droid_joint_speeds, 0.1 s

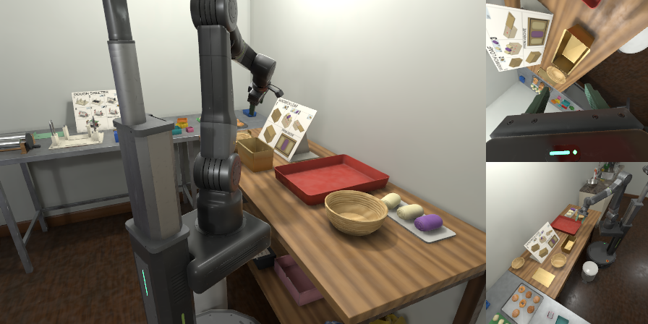R joints -30 11 94 24 41 89, 482 248 340, 35 52 -78, -85 -16 -49, 70. Torso joints 509. Base. Camera -434 -629 615, 63 67 -39, 72 -69 -1

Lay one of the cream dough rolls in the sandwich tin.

[0.17, 0.04, 0.07, -0.67, -0.31, -0.07, 0.36, 0.000, 0.000, 0.000, 0.00]
